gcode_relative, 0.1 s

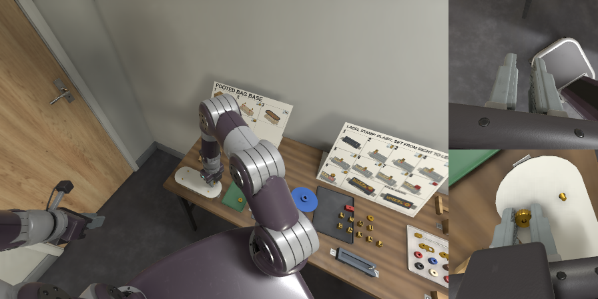R 433 -152 59, -1 0 -100, -34 94 0, 19. L 331 245 294, 30 -26 -92, -67 -74 -1, 18. Base. Head -23 53. Camera 11 -28 884, 56 -23 -80, -39 -92 0

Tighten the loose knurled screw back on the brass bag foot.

T1 G91 G1 X-0.5 Y0.3 Z0.0 A0.0 B0.0 C5.7 S13.0
